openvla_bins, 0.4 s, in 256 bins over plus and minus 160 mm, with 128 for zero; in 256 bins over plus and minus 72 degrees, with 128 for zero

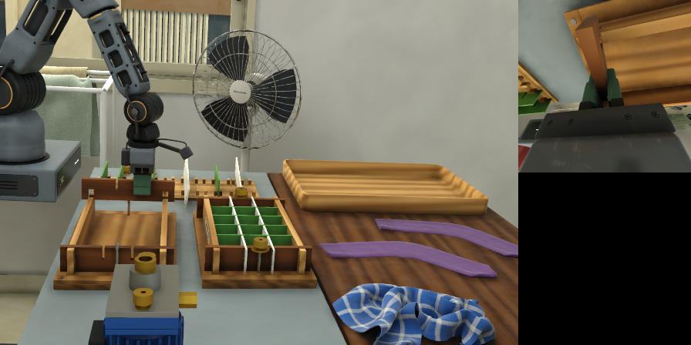R -272 37 1543, -7 96 27, 12 28 -95, 12. Base. Camera 563, 7 -96 -27

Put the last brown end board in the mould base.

128 135 130 128 128 128 0 128 128 128
